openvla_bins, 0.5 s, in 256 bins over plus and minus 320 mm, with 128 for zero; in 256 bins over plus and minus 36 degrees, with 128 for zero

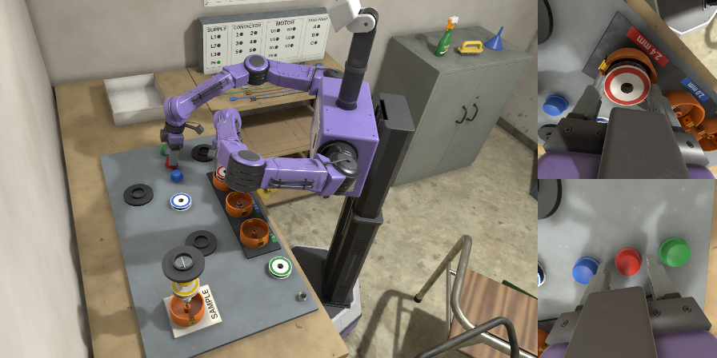R -360 -83 1532, -25 75 62, -37 -66 66, 56. L -152 -33 1475, -9 73 68, 78 48 -41, 67. Base. Camera 1078, 9 -73 -68

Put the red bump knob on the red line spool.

128 131 131 129 126 128 153 128 130 130 128 128 128 154 128 128 128
